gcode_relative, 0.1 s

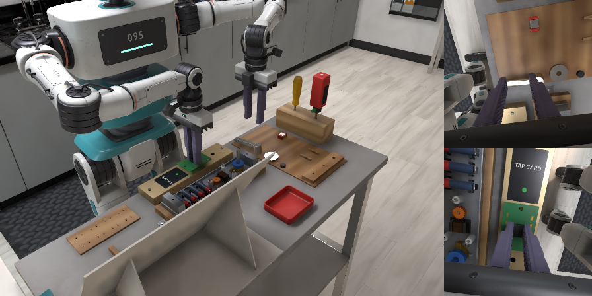R 330 39 51, 0 0 -100, -100 -8 0, 17. L 345 271 107, 0 0 -100, 100 7 0, 39. Base. Camera 1088 -489 696, -64 53 -55, 65 76 -2

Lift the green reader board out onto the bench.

T1 G91 G1 X0.0 Y0.7 Z-3.2 A0.0 B0.0 C0.0 S31.9
